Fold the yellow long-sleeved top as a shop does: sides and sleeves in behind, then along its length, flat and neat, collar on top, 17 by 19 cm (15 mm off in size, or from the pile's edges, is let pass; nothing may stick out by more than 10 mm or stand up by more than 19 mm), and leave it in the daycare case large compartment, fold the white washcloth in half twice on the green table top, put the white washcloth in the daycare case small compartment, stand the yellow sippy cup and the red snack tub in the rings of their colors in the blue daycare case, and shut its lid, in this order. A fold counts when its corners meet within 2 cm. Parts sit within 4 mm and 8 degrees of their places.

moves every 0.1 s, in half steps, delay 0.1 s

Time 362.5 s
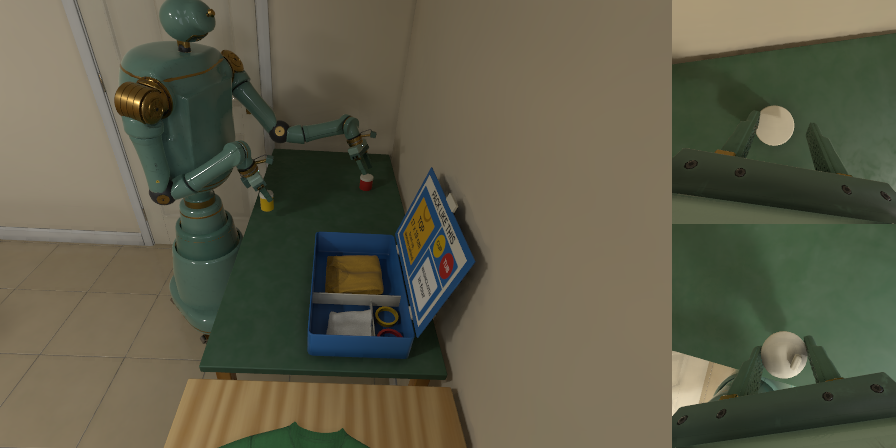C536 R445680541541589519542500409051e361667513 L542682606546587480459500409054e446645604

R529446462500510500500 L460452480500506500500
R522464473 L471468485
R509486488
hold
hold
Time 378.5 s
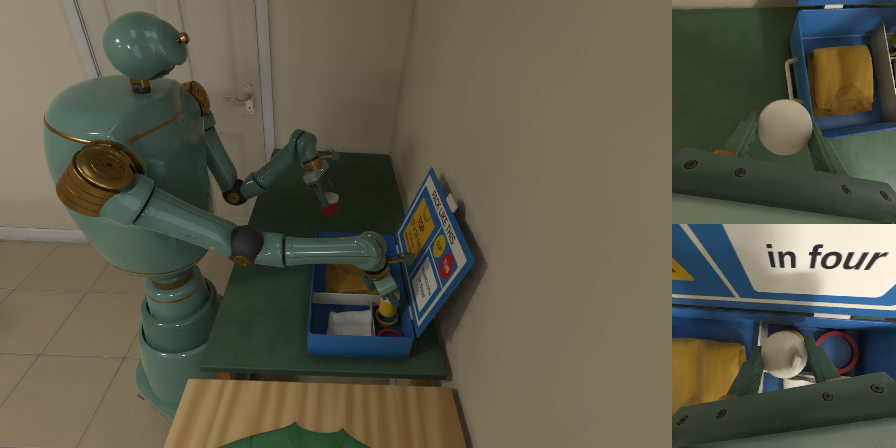C536 R549685423543589514530500405050e452635412 L503665510545588485468500405059e421662512

R500514500
R500514500
R500512500
R500510500
R499506498
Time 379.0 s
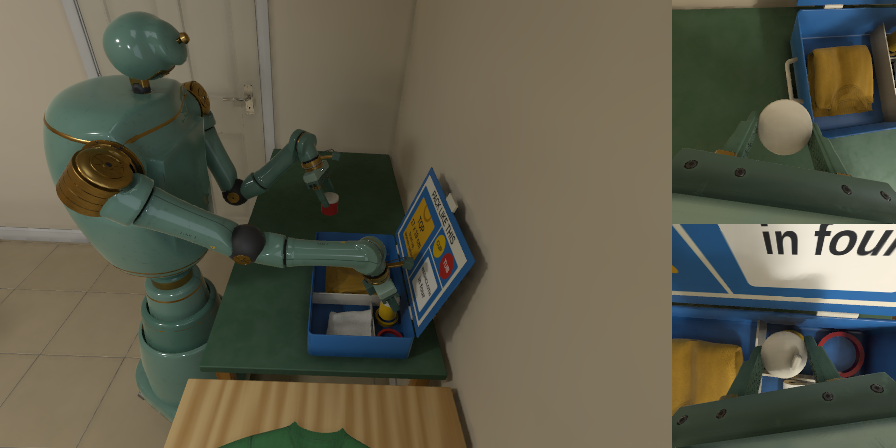C536 R549689423543589514530500405050e453634412 L503665510545588485468500405059e421662512

hold
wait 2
R498500501
R498504501
R498506501
R500506500
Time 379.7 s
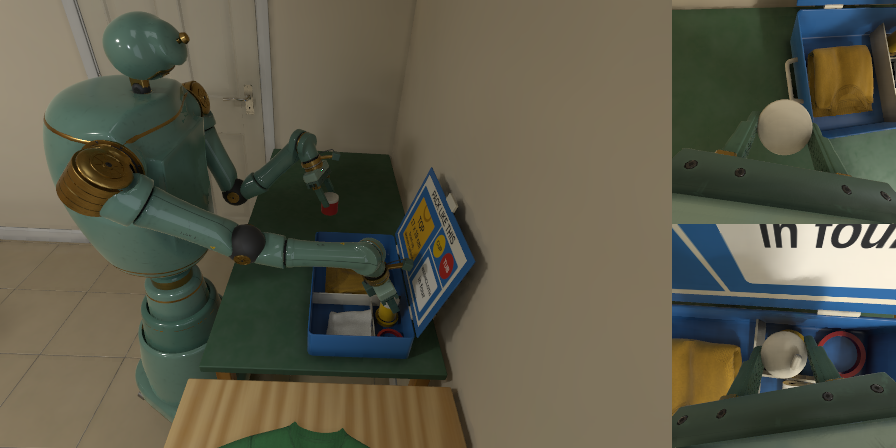C536 R549690423543589514530500405050e453634412 L503665510545588485468500405059e421662512

R500506500
R498506501
R498506501
R498506501
R500506500
